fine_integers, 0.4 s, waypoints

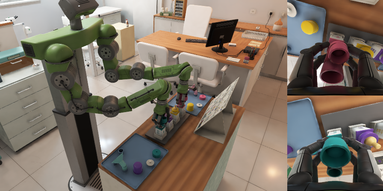R 506 63 125, 0 -1 -100, 34 94 -1, 28, tips 19 -21 146, 18 23 146, -18 22 146, -18 -22 146. L 556 331 126, 0 0 -100, 2 -100 0, 27, tips 19 21 146, 18 -22 147, -18 -22 146, -18 22 146. Base. Camera 828 -850 952, -36 76 -55, 90 43 -1
50594,6327,12497,-5413,-30918,135,2835,1950,-2125,14608,1842,2310,14632,-1842,2180,14611,-1842,-2171,14618,55563,33125,12636,-31400,-246,72,2701,1891,2130,14614,1842,-2171,14667,-1842,-2159,14643,-1842,2224,14582,0,0,0

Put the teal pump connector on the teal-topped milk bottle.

50604,6330,12463,-5405,-30917,144,6428,1879,-4336,14604,1842,4340,14623,-1842,4519,14608,-1842,-4412,14617,55544,33158,12578,-31379,-260,102,6574,1843,4605,14620,1842,-4312,14673,-1842,-4246,14650,-1842,4569,14592,2,0,-1
